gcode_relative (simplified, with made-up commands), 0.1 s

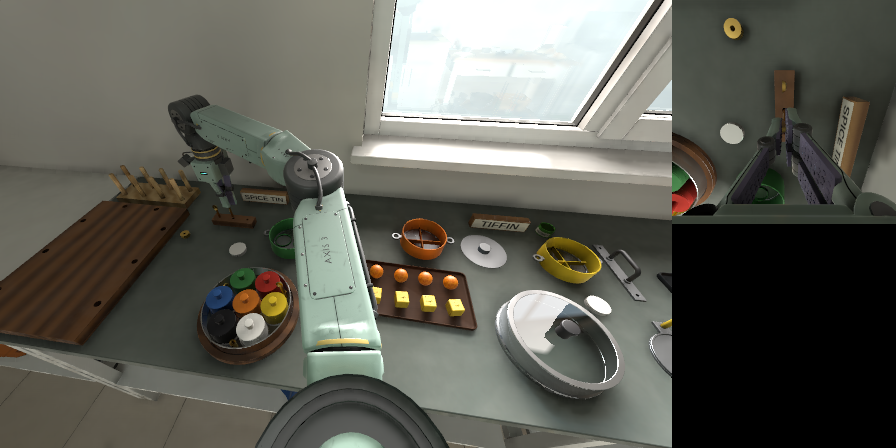R 748 407 92, 0 0 -100, 100 1 0, 3. Base. Camera 237 12 552, 70 10 -70, 14 -99 0

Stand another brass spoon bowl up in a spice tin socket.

G91 G1 X-5.9 Y-1.9 Z9.2 A0.0 B0.0 C0.0 S0.0
